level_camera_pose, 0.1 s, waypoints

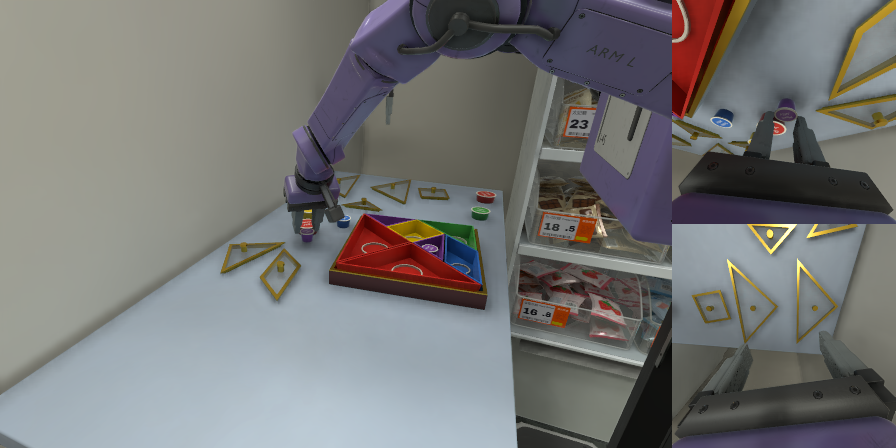R 97 153 1093, 0 100 0, -100 0 10, 94. L -58 311 707, -15 88 46, -95 0 -31, 29. Base. Camera 355, 1 40 92, 100 -1 0
R524538523500600500400500510094 L486578427485588546405500469029 B500500500

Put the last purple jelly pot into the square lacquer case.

R524538523500600500400500509094 L491565429485588546405500469026 B499500500
